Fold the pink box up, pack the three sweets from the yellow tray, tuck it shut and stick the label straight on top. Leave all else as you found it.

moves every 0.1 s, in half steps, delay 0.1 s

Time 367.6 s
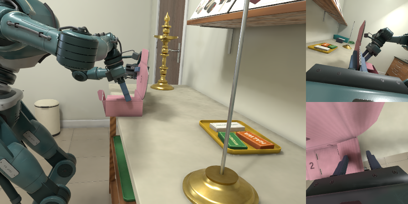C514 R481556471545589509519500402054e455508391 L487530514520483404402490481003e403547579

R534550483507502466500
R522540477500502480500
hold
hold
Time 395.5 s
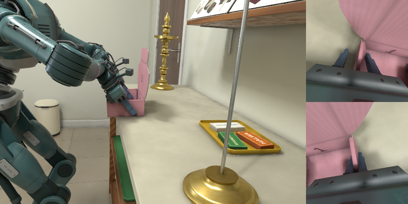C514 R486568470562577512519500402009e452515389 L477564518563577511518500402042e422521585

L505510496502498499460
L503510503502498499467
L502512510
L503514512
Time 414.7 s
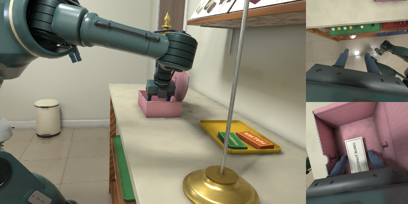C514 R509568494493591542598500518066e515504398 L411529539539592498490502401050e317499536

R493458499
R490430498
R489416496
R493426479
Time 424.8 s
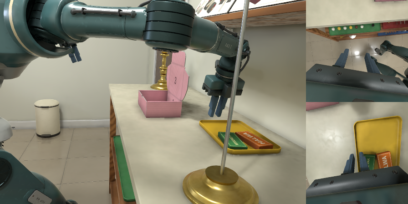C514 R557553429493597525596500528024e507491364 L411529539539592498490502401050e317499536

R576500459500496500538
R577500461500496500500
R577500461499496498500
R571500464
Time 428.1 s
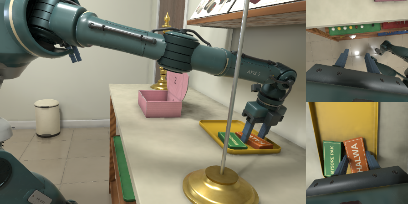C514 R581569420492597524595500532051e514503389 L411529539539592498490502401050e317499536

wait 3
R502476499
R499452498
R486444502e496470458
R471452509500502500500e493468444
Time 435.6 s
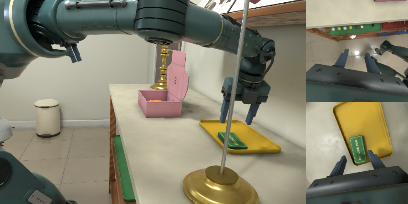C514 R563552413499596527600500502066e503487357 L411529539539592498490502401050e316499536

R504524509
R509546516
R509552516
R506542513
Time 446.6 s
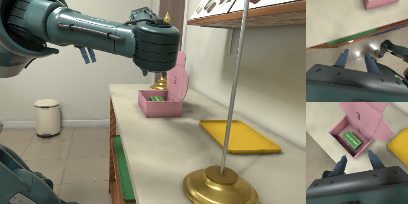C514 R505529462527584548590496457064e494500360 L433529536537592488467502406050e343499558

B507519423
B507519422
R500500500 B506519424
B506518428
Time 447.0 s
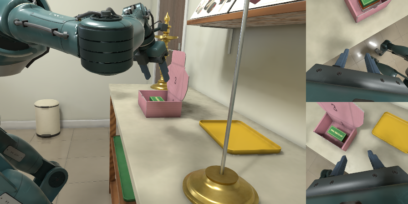C514 R506529440537584541578496437064e472500344 L453529529534592480446502416050e371499571

B505516434
B505514441
B504513450
B503510460
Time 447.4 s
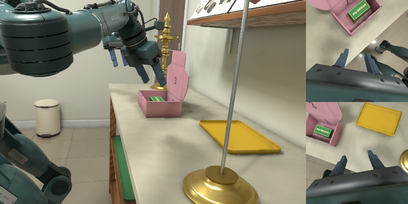C514 R503529422544584533564496423064e452500334 L468529519529592474431502428050e394499576

B502507471
B501504482
hold
hold
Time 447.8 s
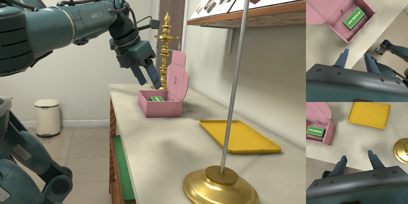C514 R500529415547584529558496419064e446500332 L474529515527592472425502434050e402499577

hold
hold
R526492534501474502497 L527492525495508498500
R551484569503446503500 L552486553491514495500
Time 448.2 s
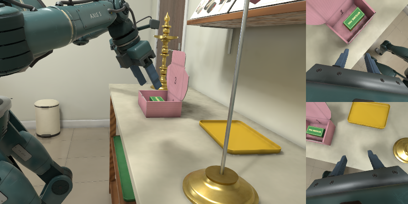C514 R501528415546584530560496420064e448501334 L474528515527592471425502434050e402499576

R562482584503436503497 L564484565489518496500
R559482583503438501500 L565484561489518496500
R556488582503446501497 L570486550490516493500
R557496584503454501500 L577494540491514495500
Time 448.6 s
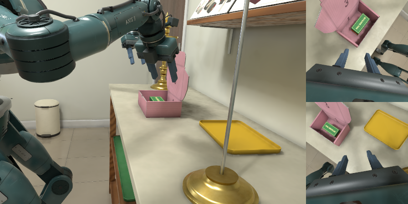C514 R514525433525584549589499455055e463504350 L488525529526588461417499444050e407499574

R560500585503458501497 L585498532491514495500
R558500581500460500500 L587498529493514494500
R554500577500464500500 L584498526493512494500
R552500573502466499500 L579498524493512494500
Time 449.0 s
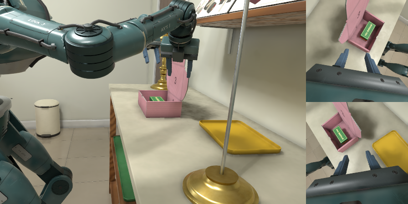C514 R527524451507583555599501485052e474503374 L506524536523585452411498454050e423498564

R535500550502476499500 L553500516497508497500
R515502519 L522500505
R504500498499500498497
R501500497499500498497
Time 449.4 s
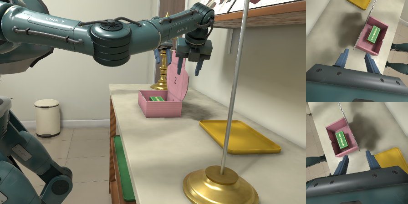C514 R533525460499583556600501499052e476500385 L515524538522583449409498458050e430495558

R502500499500500500500
hold
hold
R500518511 L506518493499500498500
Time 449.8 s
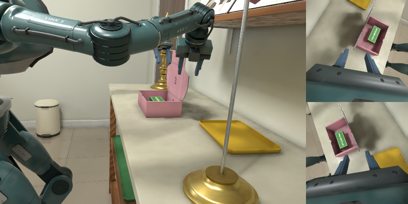C514 R533524460499583556600501499049e476500385 L515524538523583449409499458050e430495558

R501536522501502497500 L513536485
R500544529 L515544480e505514491
R498538525 L513540479502502499500
R495534522 L506534480
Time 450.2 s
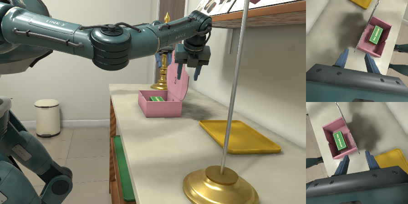C514 R533532464501583556600500498049e476504387 L518532535523583449409499458050e431499556

R493528518 L503530481500500500500
R496518511 L500516489
L498504496
hold
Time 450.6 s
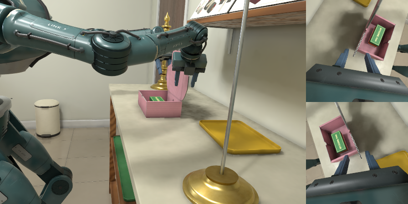C514 R532537467501583556600500498049e476506389 L518537532523583449409500458050e431501556

L500500500
R500498500500500500460 L500500500500500500460
R500498500500500500460 L500500500500500500460
R500500500500500500460 L500500500500500500460
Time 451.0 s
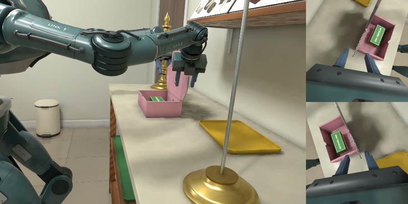C514 R532536467501583556600500498037e476506389 L518537532523583449409500458050e430501556

R500500500500500500463
hold
L500500500500500500460
L500500500500500500465
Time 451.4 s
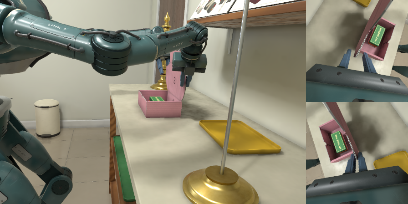C514 R532536467501583556600500498003e476506389 L518537532523583449409500458026e431501556

hold
hold
hold
hold
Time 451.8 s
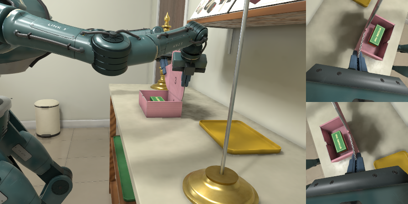C514 R532536467501583556600500499002e476506389 L518537532523583449409500459002e431501556

hold
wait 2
R491502500500524496500e496508467 L492502497500476496500
R481502502501548493500e491512441 L485502491501454493500
R475504502501556493500 L478504490501444493500
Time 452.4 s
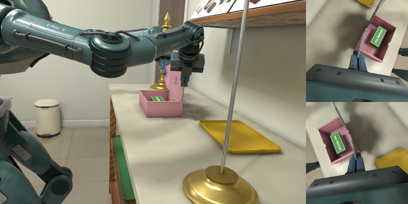C514 R530536467513582556598497481002e475508382 L516537531533582454417502444002e424504562

R477504504502554495500 L482504488500444496500
R480504505503554497500 L484504489500444496500
R481504506504554498500 L486506489500444496500
R484504507504554498500 L486506489498444496500
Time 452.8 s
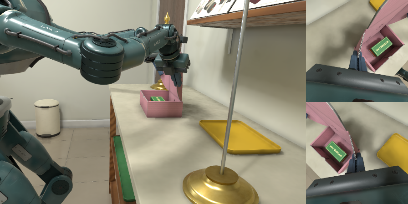C514 R525537469538579548583495444002e473510377 L513537528554579471447505416002e413506569

R484504509504556498500 L488506488498444496500
R487504510504556500500 L492506488498444496500e504498498
R489504509506556499500 L494506487497444497500
R491504510506556499500 L497506488497444497500
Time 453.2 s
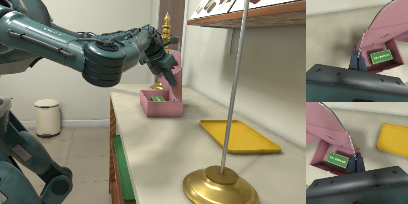C514 R522537471556576533554496416002e474512383 L510537523564576492484503401002e413507569

R492504512506556499500 L498506490498444495500
R491506510508552494500 L498506490498446490500
R490510507510544487500 L495510494500454485500
R487518499512528473500e492522512 L487520499504470470500
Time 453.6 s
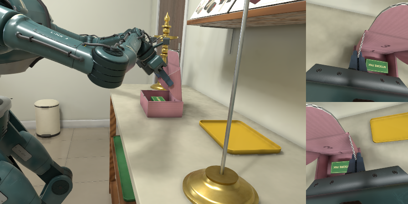C514 R519538475569571515521500402002e473516394 L510538519569571513519499402002e418511565

R482526493512512458500e487532482 L479528503511486456500
R479532487513506450500e482540475 L476534506515494450500
R482534488512504449500 L479536507514494448500
R484536489514504448500 L483536510514494448500
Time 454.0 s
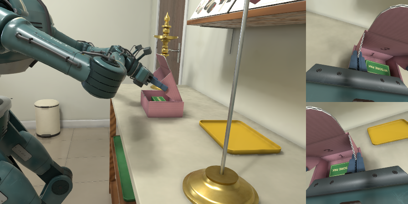C514 R515544474590540517518502402002e470523390 L505544518589541519522496403002e408521567

R487534490514504452500 L486534508513494450500
R492522493508504470500 L493524508508494470500
L498510510504494489500
hold
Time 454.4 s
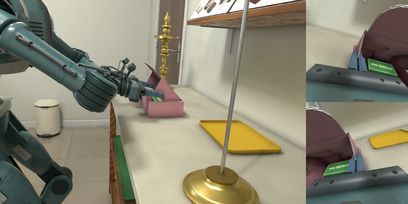C514 R512549474597517518518503402002e467530390 L502549517596518520521496402002e402529565

R502502495
R500500500500500500500
hold
hold
hold
R500500500500500500500
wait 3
R500500500500500500514
hold
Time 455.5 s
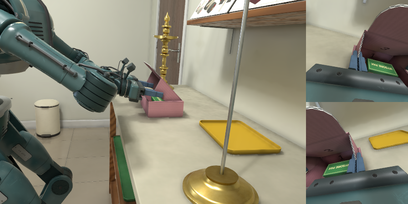C514 R512549474597517518518502402002e467530390 L502549518596517520521496402002e402529565

hold
hold
hold
R476494491503502501500
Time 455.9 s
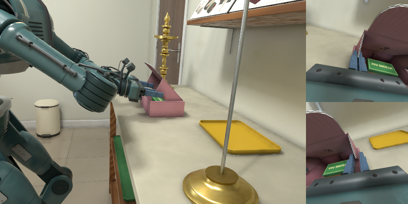C514 R512549474597517518518502402016e467530390 L502549519596518522523496403002e403529565

R436482480
R435482481503502501500e495508494
R470490492
R496498500
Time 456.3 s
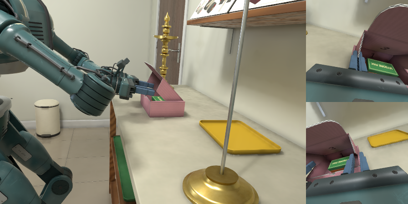C514 R502546471597518517517504402016e466531389 L503549519596518522523496403002e403529565

hold
R500500500500500500540
R494490496485488500540
R487474490462470504540
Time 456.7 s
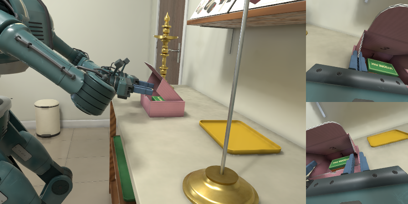C514 R501545471597518518518503402023e466530388 L503549519596518522523496403002e403529565

R480464485448458506532
R477464484446454507500e527416438
R477464484446454507500
R477464484443456506500
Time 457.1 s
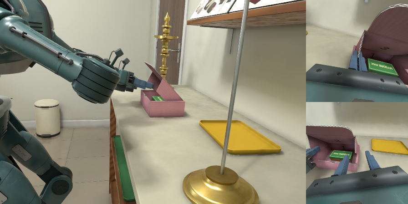C514 R497538468587532537547470417059e471513374 L503549519596518522523496403002e403529565

R477466482443456506500
R476466480446456507500
R485466496446456507500e505408482
R495466522444454507500e512404517 Le500500500
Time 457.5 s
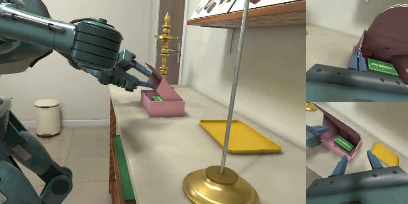C514 R492530464571553546570445455060e473494367 L503549519596518522523496403002e403529565

R506464552445454509500
R515462572445454509500
R520462583445452509500
R520462583448452510500
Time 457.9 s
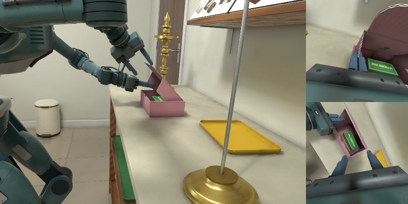C514 R495522476552575540581442505060e476477383 L503549519596518522523497403002e403529565

R522464584451456509500
R525470585457462506500
R526490583469474505500
R525514576488488503500
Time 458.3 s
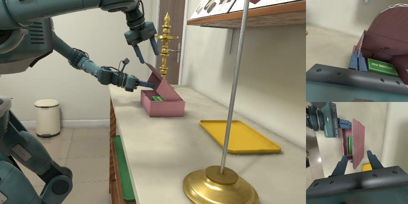C514 R500515495536590525576456547060e474470410 L503549519596518522523497403002e403529565

R510530552504498489500
R487532515516502473500
R476538495529500461500
R476546491534500454500 L499500492
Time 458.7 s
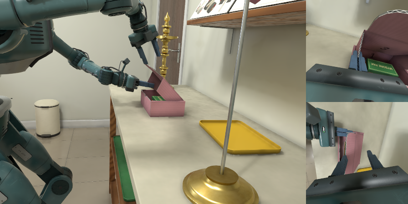C514 R499519503546584529569446548060e474472411 L503549520596518523524496403002e403529565

R487552490537500451500
R499552494540500447500 L499500492500502500500
R512544497536500453500e510556489
R523534503528500465500e506550495
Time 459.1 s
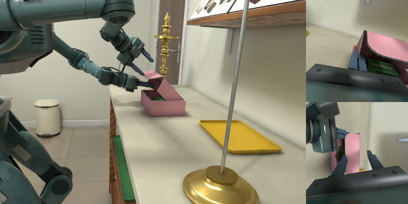C514 R497529501571552546543415530060e476481406 L503549520595517524525497403002e403529565

R517516503515500485500
R494490501499500507500
R481480497492498517500
R486488498496498511500
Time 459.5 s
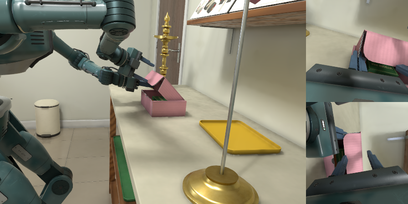C514 R497530502574546549538411526060e476481406 L503549520595518524525497403002e403530565

hold
hold
R502502499500500500500
L498500496
hold
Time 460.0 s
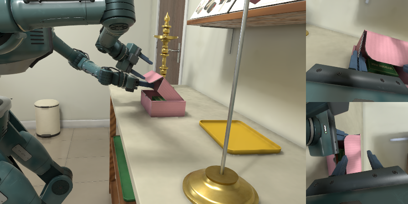C514 R496529502572549549540413528060e476481406 L503549519596518523524497403002e403530565

L498500496499502498514
hold
hold
hold
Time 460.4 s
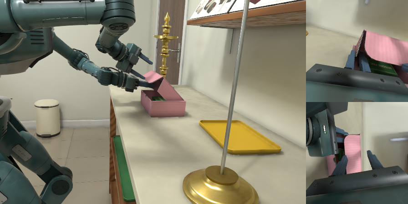C514 R496529502572549549540413527060e476481406 L503549519596517523524496403016e403530565

L496500500
L461490491
L424480481
L436484485
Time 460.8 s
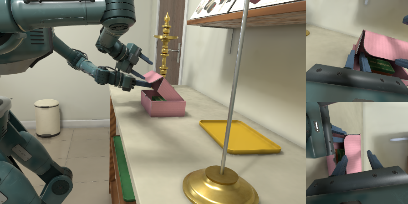C514 R496529502572549549540413527060e476481406 L494547517596517522523496403016e399530567

L475494494
hold
hold
R500500500 L491496543499508522540e472442541
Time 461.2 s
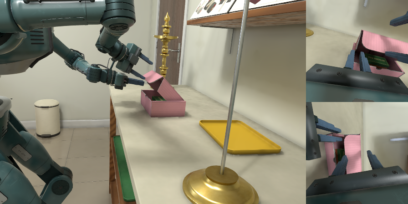C514 R496529501572549549540413527059e476481406 L491546516596517523524496403016e397530567

L484492582498518545540e442392572
L486484576498526549540e441384564
L499484551499530547540
L507484534500532544540
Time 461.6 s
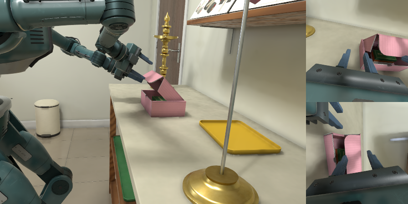C514 R496529501572549549540413527059e476480406 L489544530588547506506502400048e387508579

L511484526501532541540
L513482520499532542540
L519484513494534540534
L527486506483536536500e544488491
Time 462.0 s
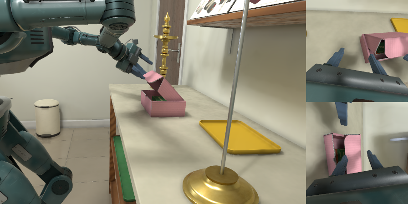C514 R496529501572549549540413527060e476480406 L493539536569571487482500402084e389498581

L540490495470536531500e554510484
L557490485455534527500
L563494479447530524500
L563496474449526518500
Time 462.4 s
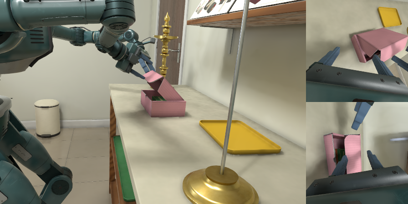C514 R496529501572549549540413527059e476480406 L504537534546574451462466414100e405502575

L558498474456522515500
L553504472466518513500
L548510470474512510500
L547512468477510508500
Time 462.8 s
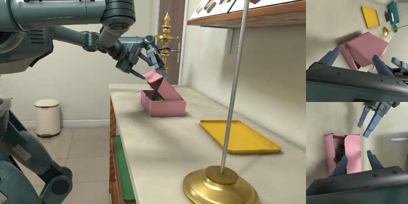C514 R496529501572549549540413527060e476480406 L515538527530561427456441433100e424506561

L535510476484508507500
L517506488
L504502500498498501500
hold
